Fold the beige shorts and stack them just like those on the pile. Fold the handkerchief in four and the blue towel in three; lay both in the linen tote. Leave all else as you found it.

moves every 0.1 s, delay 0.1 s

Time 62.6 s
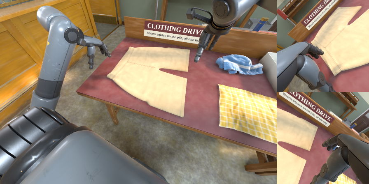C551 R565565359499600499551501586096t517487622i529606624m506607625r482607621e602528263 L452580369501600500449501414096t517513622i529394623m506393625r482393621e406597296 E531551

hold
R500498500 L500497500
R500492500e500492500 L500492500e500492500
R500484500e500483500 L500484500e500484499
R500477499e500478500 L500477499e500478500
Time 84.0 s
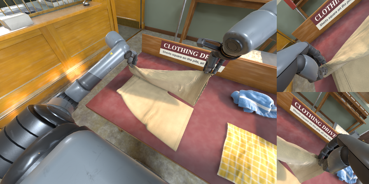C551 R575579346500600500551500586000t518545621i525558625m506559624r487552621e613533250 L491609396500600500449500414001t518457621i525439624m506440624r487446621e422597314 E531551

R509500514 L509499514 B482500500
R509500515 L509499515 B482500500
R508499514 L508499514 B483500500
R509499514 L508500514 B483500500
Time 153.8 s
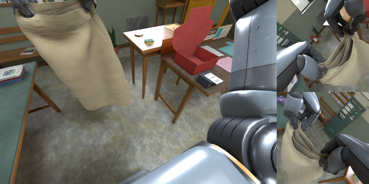C548 R464516345499600500427500568000t516544620i525560624m506560625r487554621e561507323 L434516332500600500505500400000t517455621i525441625m506444625r487449621e387525255 E475548

B507501566
R500500500 B508501570
L497501499 B508501573
B508501576
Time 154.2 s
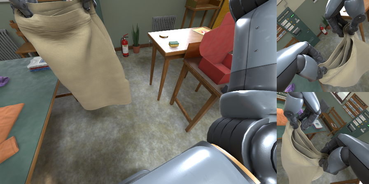C548 R463516345499600500427500568000t516544620i525560624m506560625r487554621e561507323 L434516332500600500505500400000t517455621i525441625m506444625r487449621e387525255 E475548

B508501578
B509501581
B509501582
B509501584
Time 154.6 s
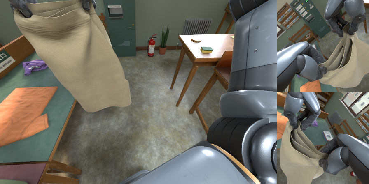C548 R463516345499600500427500568000t517544620i525560624m506559625r487554621e561507323 L434516332500600500505500400000t517455621i525441625m506444625r487449621e387525255 E475548

B509501584
B509501585
Lt504477488 B509501586
B509501586
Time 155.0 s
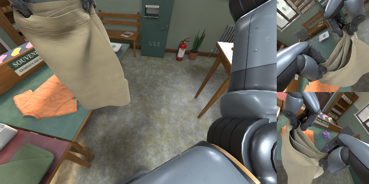C548 R463516345499600500427500568000t517544620i525560624m506559625r487554621e561507323 L434516332501600500505500400000t517455621i525441625m506444625r487449621e387525254 E475548

B509501585
B509501583
B508501582
B508501581
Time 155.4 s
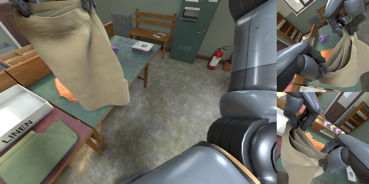C548 R463516345500600500427500568000t517544620i525560624m506559625r487554621e561507323 L434516332501600500505500400000t517455621i525441625m506444625r487449621e387525255 E475548

B508501579
B508501576
B508501573
B508501570
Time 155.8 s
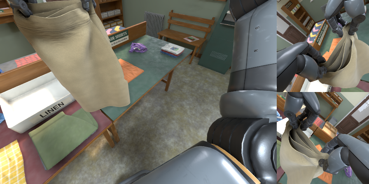C548 R463516345500600500427500568000t517544620i525560625m506559625r487554621e561507323 L434516332501600500505500400000t517454621i525441625m506444625r487449621e387525255 E475548

B507501567
B506501563
B506501559
B506501554
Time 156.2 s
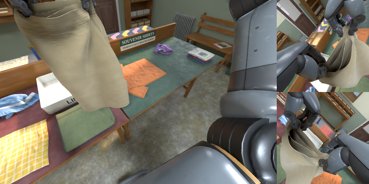C548 R463516345500600500427500568000t517544620i525560625m506559625r487554621e561507323 L434516332501600500505500400000t517454621i525441625m506444625r487449621e387525254 E475548

Ri498480492 B505501550
L499501500 B504501545
B504501540
R502500501 B504501535
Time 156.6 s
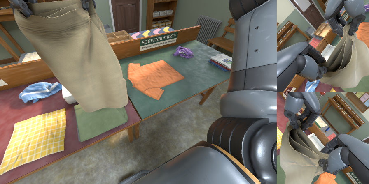C548 R463516345500600500427500568000t517544620i525561625m506559625r487554621e561507323 L434516332501600500505500400000t517454621i525441625m506444625r487449621e387525255 E475548

B503501530
R502501502 B502501524
L499501500 B502501518
B501501513
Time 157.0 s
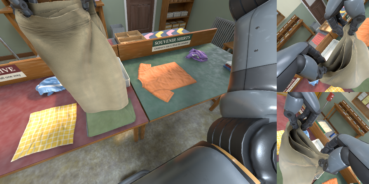C548 R463516345500600500427500568000t517544620i525561625m506559625r487554621e562507323 L434516332501600500505500400000t517454621i525441625m506444625r487449621e387525255 E475548

R503500502 L500501501 B500501507
hold
L499500499
hold
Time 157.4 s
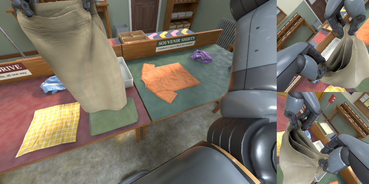C548 R464516345499600500427500568000t517544620i525561625m506559625r487554621e562507323 L435516332501600500505500400000t517454621i525441625m506444625r487449621e387525255 E475548

Rr500499500
hold
hold
hold
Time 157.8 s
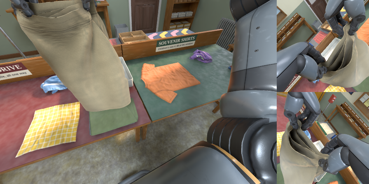C548 R464516345499600500427500568000t517544620i525561625m506559625r487553621e562507323 L435516332500600500505500400000t517454621i525441625m506444625r487449621e387525255 E475548

R501500499500500500500 L501500499500500500500 B500500500
hold
R500500501 L499500500
hold
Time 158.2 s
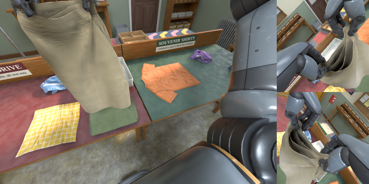C548 R464516345499600500427500568000t517544620i525560625m506559625r487553621e562507323 L435516332501600500504500400000t517454621i525441625m506444625r487449621e387525255 E475548

hold
hold
hold
hold
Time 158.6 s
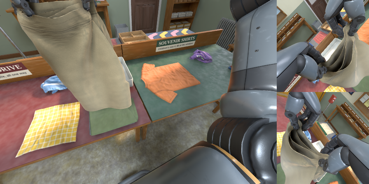C548 R464516345499600500427500568000t517544620i525560625m506559625r487553621e562507323 L435516332501600500504500400000t517454621i525441625m506444625r487449621e387525255 E475548

hold
hold
hold
hold
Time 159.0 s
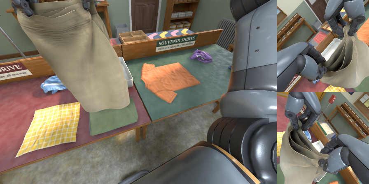C548 R464516345499600500427500568000t517544620i525560625m506559625r487553621e562507323 L435516332501600500504500400000t517454621i525441625m506444625r487449621e387525255 E475548

hold
hold
hold
hold
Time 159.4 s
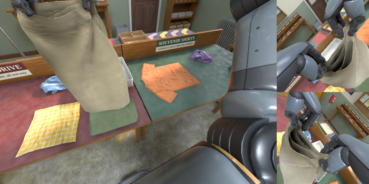C548 R464516345499600500427500568000t517544620i525560625m506559625r487553621e562507323 L435516332501600500504500400000t517454621i525441625m506444625r487449621e387525255 E475548

hold
hold
hold
hold
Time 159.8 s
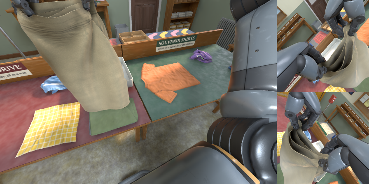C548 R464516345499600500427500568000t517544620i525560625m506559625r487553621e562507323 L435516332501600500504500400000t517454621i525441625m506444625r487449621e387525255 E475548

hold
hold
hold
hold
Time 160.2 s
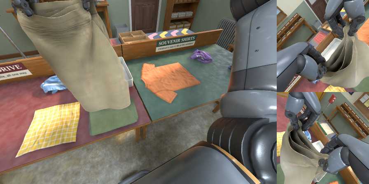C548 R464516345499600500427500568000t517544620i525560625m506559625r487553621e562507323 L435516332501600500504500400000t517454621i525441625m506444625r487449621e387525255 E475548

hold
hold
hold
hold
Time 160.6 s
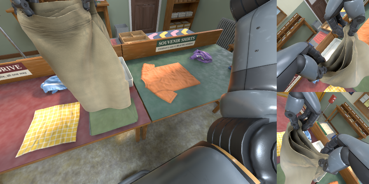C548 R464516345499600500427500568000t517544620i525560625m506559625r487553621e562507323 L435516332501600500504500400000t517454621i525441625m506444625r487449621e387525255 E475548

hold
hold
hold
hold
hold
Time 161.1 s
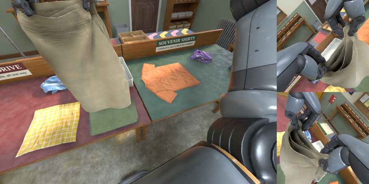C548 R464516345499600500427500568000t517544620i525560625m506559625r487553621e562507323 L435516332501600500504500400000t517454621i525441625m506444625r487449621e387525255 E475548

hold
hold
hold
hold
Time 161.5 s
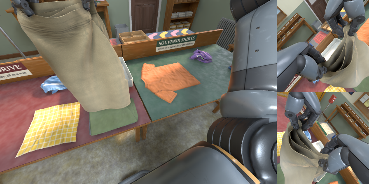C548 R464516345499600500427500568000t517544620i525560625m506559625r487553621e562507323 L435516332501600500504500400000t517454621i525441625m506444625r487449621e387525255 E475548

hold
hold
hold
hold
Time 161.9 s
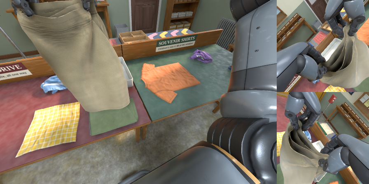C548 R464516345499600500427500568000t517544620i525560625m506559625r487553621e562507323 L435516332501600500504500400000t517454621i525441625m506444625r487449621e387525255 E475548

hold
hold
hold
hold
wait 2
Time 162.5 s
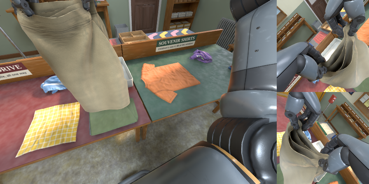C548 R464516345499600500427500568000t517544620i525560625m506559625r487553621e562507323 L435516332501600500504500400000t517454621i525441625m506444625r487449621e387525255 E475548

R498502514500501500500 L497502512
R496503528500502499500 L495504525
R495505539500503499500 L494506536500499501500
R495506544500503500500 L493507541
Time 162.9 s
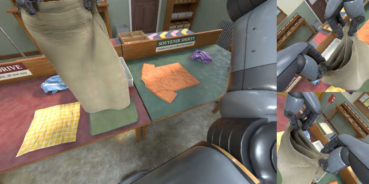C548 R463516350500600500427500569000t517544620i525560625m506559625r487553621e560508325 L434516337501600500504500400000t517454621i525441625m506444625r487449621e389525259 E475548

R495506545500503500500 L493507542
R495506544501503500500 L494507540
R495506540501503500500 L494507536500499500500
R496507535501503500500 L494508531
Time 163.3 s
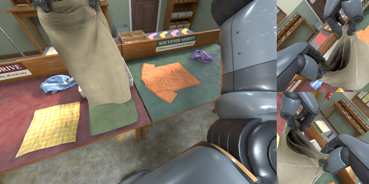C548 R461519368500600499430500571000t517544620i525560625m506559625r487553621e553510326 L432518354500600500505500400000t517454621i525441625m506444625r487449621e396525266 E475548

R497509527 L495509524
R498510518 L496510515
R500514507 L497515505
R501519499500501500500 L499520497
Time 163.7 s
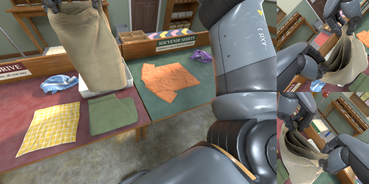C548 R459522379500600500431500573000t517544620i525560625m506559625r487553621e548512328 L431522365501600500506500400000t517454621i525441625m506444625r487449621e401525271 E475548

R503523494 L500523492e486512492
R504524492 L501525490
R505522489 L502522487
R506517487 L503518485
